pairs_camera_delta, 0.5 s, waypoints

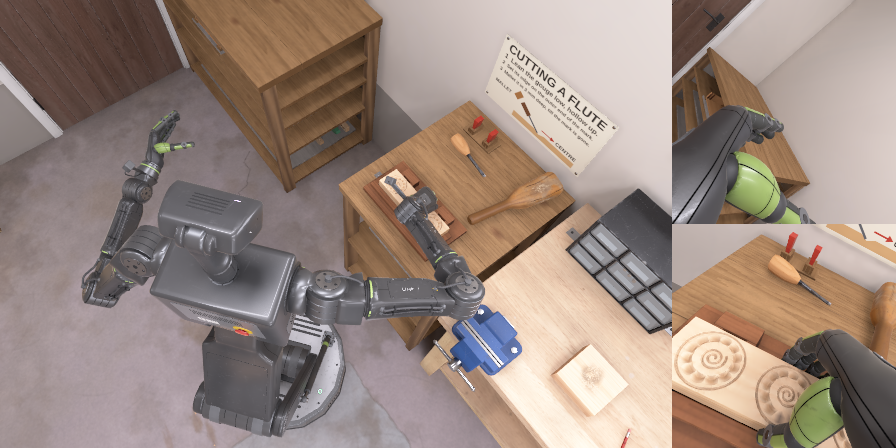R 245 -65 1541, -15 20 97, 80 -56 24, 63, tips 14 4 124, 22 82 125, 4 82 125, -12 82 122, -28 84 110. L -455 -280 1440, 86 -48 14, 50 82 -28, 96, tips 15 12 123, 21 -106 124, 4 -106 125, -13 -107 122, -28 -104 102. Base. Camera 2278, -2 -42 -91

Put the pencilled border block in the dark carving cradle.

R: position x=-2 y=+6 z=+7 rotation rx=+0.0 ry=+0.0 rz=-0.2 grip=-15 thumb thumb_x=+4 thumb_y=+58 thumb_z=-17 index index_x=-1 index_y=-31 index_z=-7 middle middle_x=+0 middle_y=-17 middle_z=-4 ring ring_x=+0 ring_y=-10 ring_z=-1 little little_x=+0 little_y=+0 little_z=+0 | L: position x=+0 y=+0 z=+0 | base forward=+0 left=+0 turn_left=+0.0
